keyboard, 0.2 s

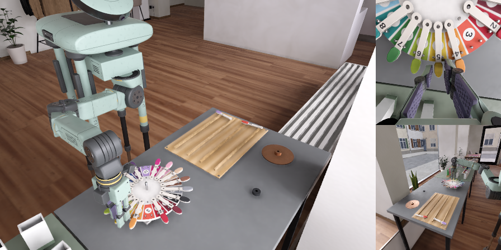R -202 631 482, 0 100 0, 86 0 -50, 24. Base. Camera 690, 0 55 83, 100 1 0

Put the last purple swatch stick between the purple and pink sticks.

> r4
